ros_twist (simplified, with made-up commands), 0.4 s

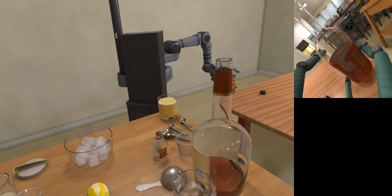R 251 -478 900, -74 -66 -12, -67 75 -1, 115. Base. Camera -1143 -511 1364, 83 41 -38, 40 -91 -10

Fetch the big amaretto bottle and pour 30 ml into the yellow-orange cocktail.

twist: {linear: {x: 0.043, y: -0.036, z: 0.208}, angular: {x: -0.01, y: 0.01, z: 0.20}}
gripper: {position: 0.107}
cmd_vel: {linear: {x: 0.000, y: 0.000}, angular: {z: 0.000}}
